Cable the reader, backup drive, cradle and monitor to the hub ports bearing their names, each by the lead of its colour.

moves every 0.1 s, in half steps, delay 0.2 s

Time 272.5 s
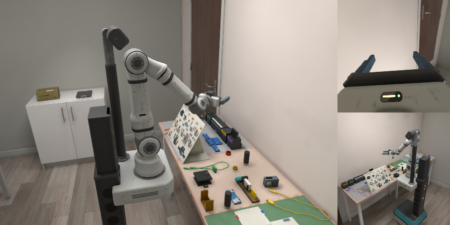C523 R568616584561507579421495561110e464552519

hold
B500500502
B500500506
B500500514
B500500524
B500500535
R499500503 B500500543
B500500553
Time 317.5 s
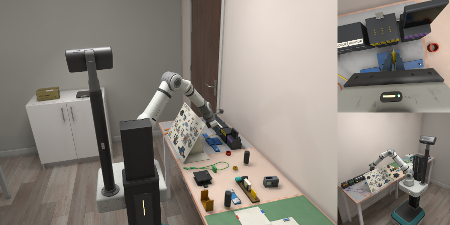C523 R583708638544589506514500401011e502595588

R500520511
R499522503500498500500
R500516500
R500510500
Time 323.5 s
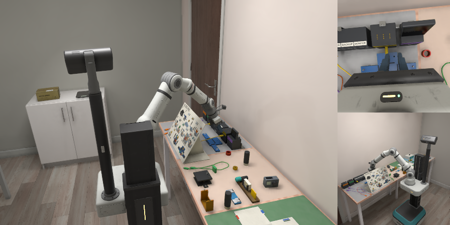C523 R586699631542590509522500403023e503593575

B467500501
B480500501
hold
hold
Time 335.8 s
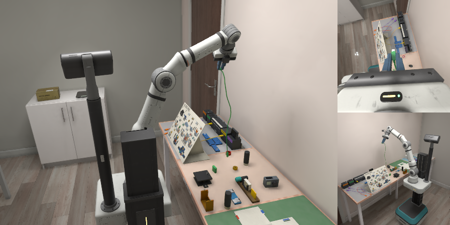C523 R569578583495581558600500508011e494576529

R511500502500502500500
hold
R503500501
hold
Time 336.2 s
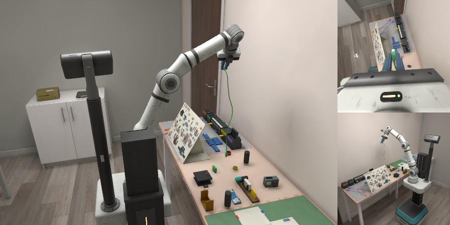C523 R574578585497581559600500505011e498578530

hold
hold
hold
hold
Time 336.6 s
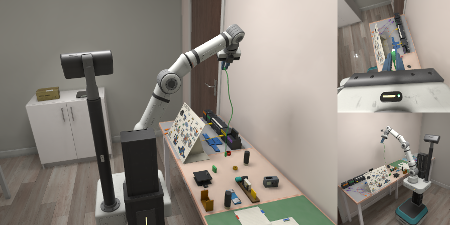C523 R574578585497581559600500505011e498578530

hold
hold
hold
hold
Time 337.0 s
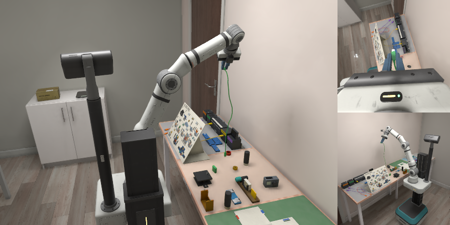C523 R574578585497581559600500505011e498578530

hold
hold
hold
hold
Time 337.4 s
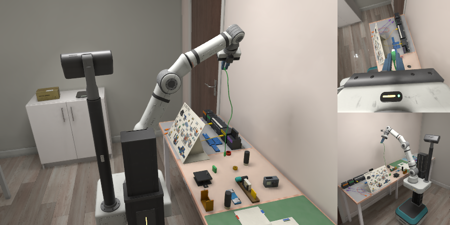C523 R574578585497581559600500505011e498578530

hold
hold
hold
R500508500
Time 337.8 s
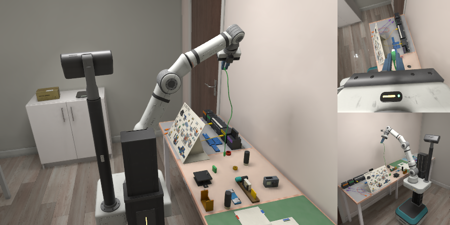C523 R574578585497581559600500505011e498578530

R500522500
R499544504500504500500
R499564509500508500500
R498580518497512499500
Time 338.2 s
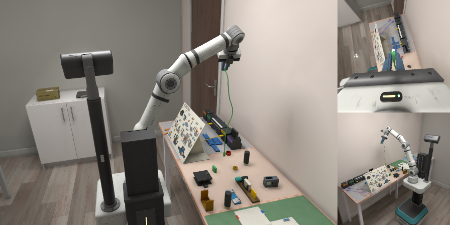C523 R574580585497581559600500505011e497578530

R501588527497516499500
R502590535496520499500
R504590541496522501500
R504588547496524501500
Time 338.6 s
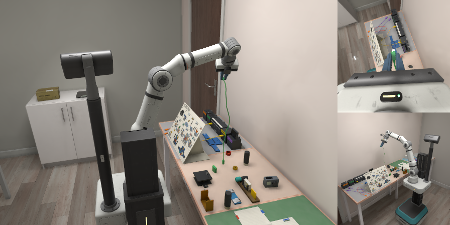C523 R574595588502581558600500497011e488574528

R505586554498526501500
R504586558497528499500
R505584560496528499500
R509582561496528501500
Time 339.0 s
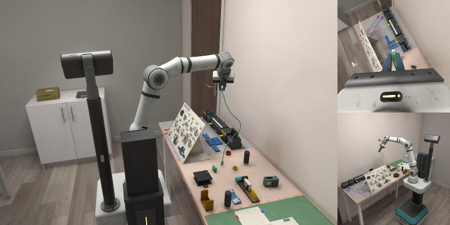C523 R575616599512582555598501478011e483573531

R515578560496528501500
R524574560498528501500
R529570557498526501500
R537566557496526501500
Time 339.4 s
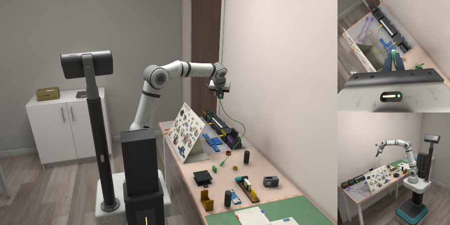C523 R577630610520584550592500462011e484574535

R541562555496528501500
R539562554498528501500
R534562554498526501500
R525564553498526501500
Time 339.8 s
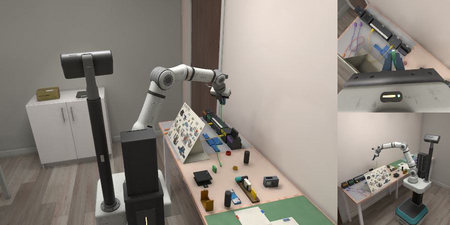C523 R585646623530585543582500443011e494580546

R516566556496528501500
R500570558497528503500
R487574558497528503500
R479576559499528503500
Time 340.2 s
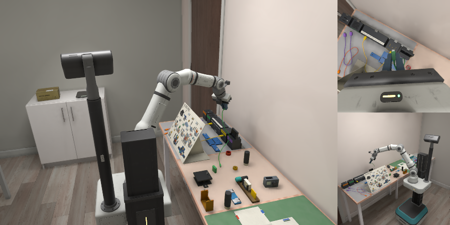C523 R590657633535586536572500430011e499585554

R475576560499528503500
R473578561499526503500
R473580561499526503500
R472580559499528503500
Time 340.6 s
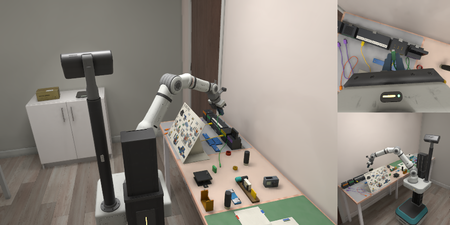C523 R586675646540588527555500416011e502595569

R472578559499528503500
R474574556499526503500
R476570551499522503500
R480564545499520503500
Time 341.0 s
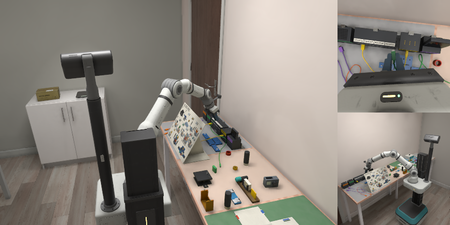C523 R580691659543589518538500408011e503606582

R485560540499516503500
R488552532501512502500
R492544524500508500500
R496536518500506500500
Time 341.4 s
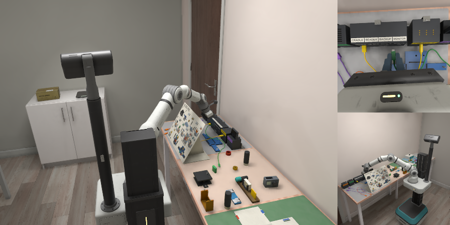C523 R577703667543590512526500404011e503615589

R498532513
R503524509
R502520506
R502514506
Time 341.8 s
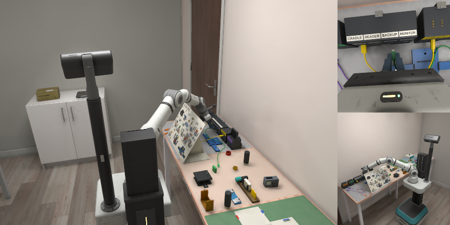C523 R576712672543590509522500402011e504624594

R501510502
hold
hold
hold
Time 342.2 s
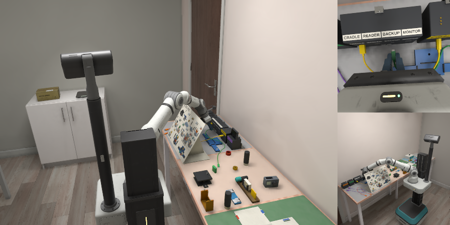C523 R576714673543590510522500402011e504625595

R500500500
hold
R503500501
R507498502
R511498502
R514496503
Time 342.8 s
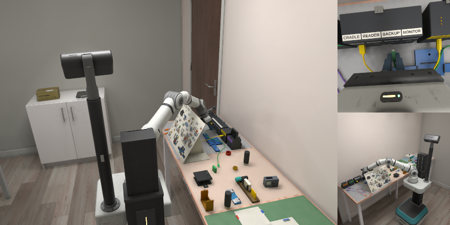C523 R577714673543590510522500402011e505626595

R517496505
R514496503
R511498502
R510500503
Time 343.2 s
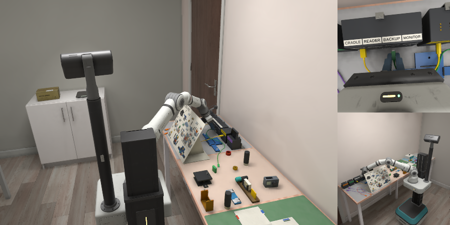C523 R580714673543590510522500402011e506628595

R510500503
R511500502
R511500502
R514500503
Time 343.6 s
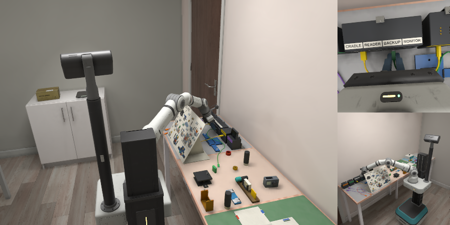C523 R581713674543590509522500402011e507629596

hold
hold
R518500502502500495500
R521500505
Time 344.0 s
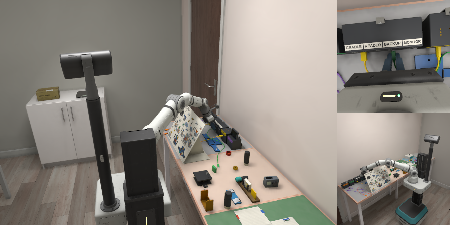C523 R582713674542590509522500402011e507631596

R530502506504500492500
R537502508503500490500
R542502510505500490500
R544502510505500490500
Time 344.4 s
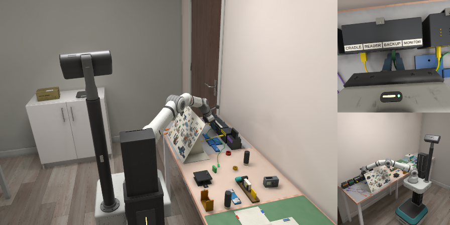C523 R582713674543590509522499402011e508632596

R535502509
R528502507504500492500
R517500505503500497500
R507500502504500499500
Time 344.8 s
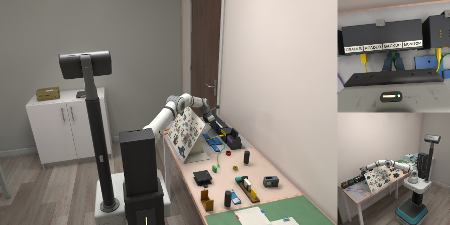C523 R583714674543590509521499402011e508633596

R500500500502500499500
R498500501
hold
hold
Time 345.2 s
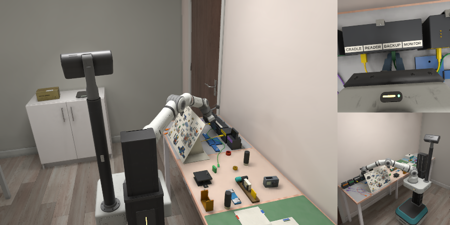C523 R583714674543590509521500402011e507631596

R497500499501500502512
hold
hold
R497500499500500500500
hold
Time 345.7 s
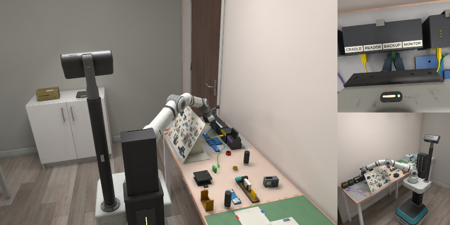C523 R583714674543590509521500402011e507631596

hold
R498498501
R496492499
R492484495500502500500
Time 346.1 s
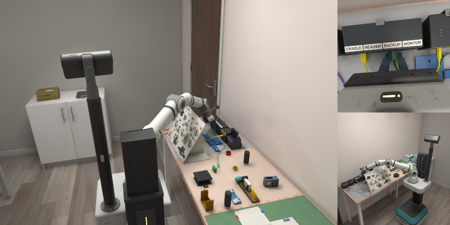C523 R582714674543590509521500402023e507631596

R486478486500506500500
R485474471500512500500
R489476453500516500500
R493478434499522498503
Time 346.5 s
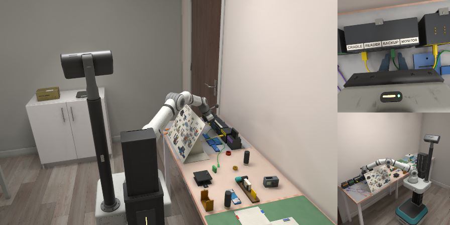C523 R580710671543590508517500402023e505625594

R498482424499526498500
R501486415500530500500
R506490404500532500500
R507492395499534498500
